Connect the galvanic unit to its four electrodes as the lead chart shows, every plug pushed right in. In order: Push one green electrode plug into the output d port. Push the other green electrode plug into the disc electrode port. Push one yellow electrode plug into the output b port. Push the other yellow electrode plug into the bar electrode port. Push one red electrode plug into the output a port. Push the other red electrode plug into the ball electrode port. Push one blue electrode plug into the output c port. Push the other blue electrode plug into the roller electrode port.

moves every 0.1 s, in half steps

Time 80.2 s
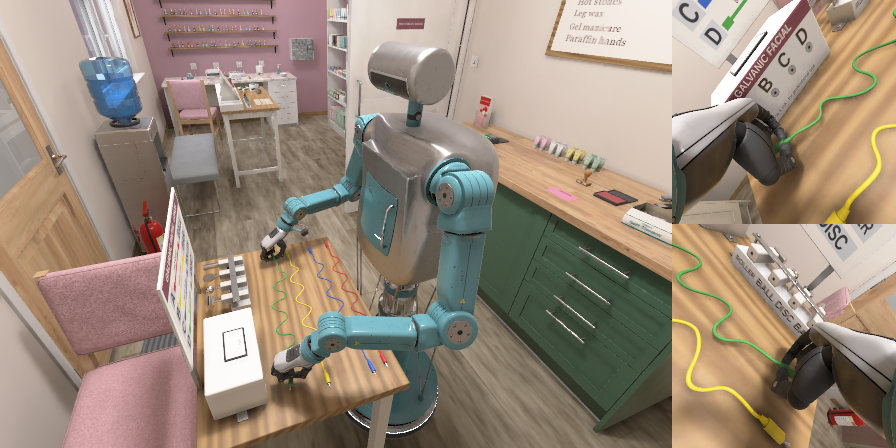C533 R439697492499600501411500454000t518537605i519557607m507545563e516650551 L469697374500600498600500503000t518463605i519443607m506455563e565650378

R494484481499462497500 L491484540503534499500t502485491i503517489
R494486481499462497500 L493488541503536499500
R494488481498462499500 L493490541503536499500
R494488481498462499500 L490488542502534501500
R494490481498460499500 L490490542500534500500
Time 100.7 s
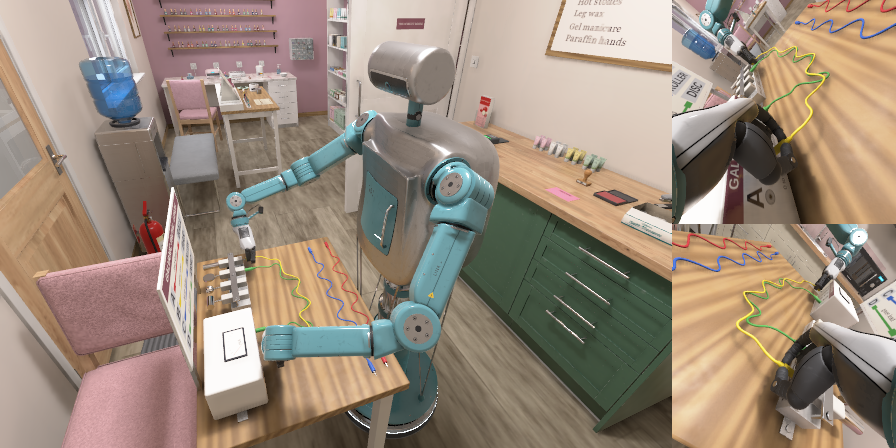C533 R421692486502600501533500406000t518537605i519557607m507545563e469626537 L458691384494600497540500408000t519463606i519443607m506455563e538633363

L496504503505512491500
L494504504504512488500
L493500501
L494500499501502498500
L493500496
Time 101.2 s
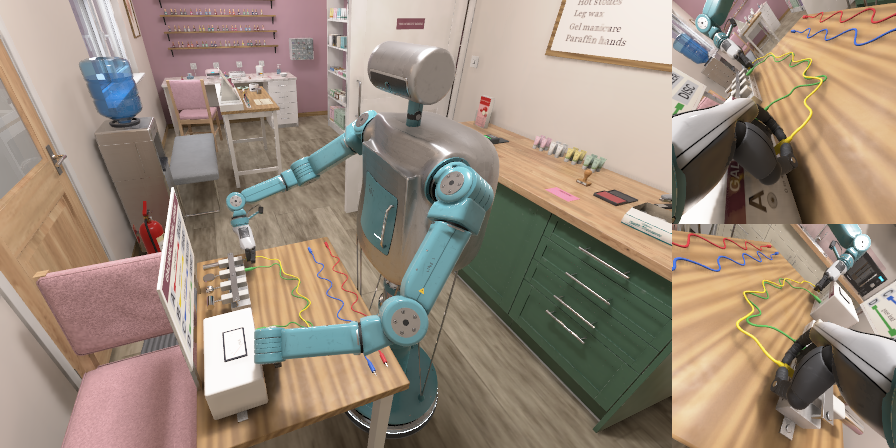C533 R421692486502600501533500406000t518537605i519557607m507545563e469626537 L457692384500600500534500406000t519463606i519443607m506455563e531631365

L490500497
L490500497
L492500498
L493500496
L493500496
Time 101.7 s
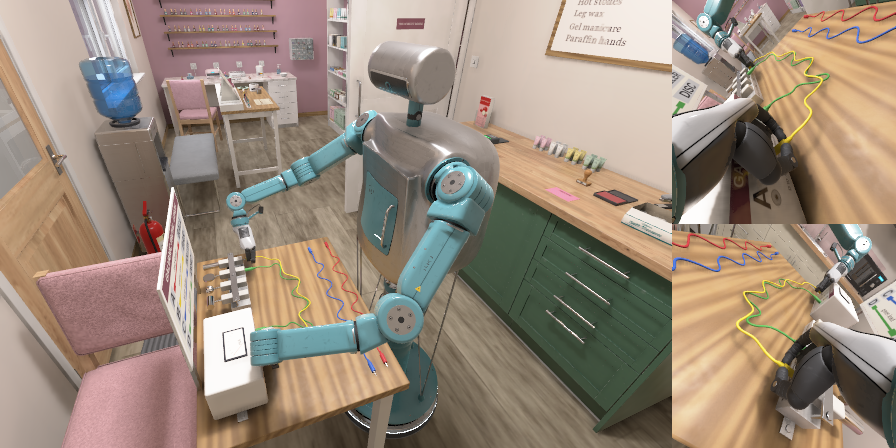C533 R421692486502600501533500406000t518537605i519557607m507545563e469626537 L456692384500600500534500406000t519463606i519443606m506455563e529630366

hold
hold
hold
L497496496
R497500501 L496496494
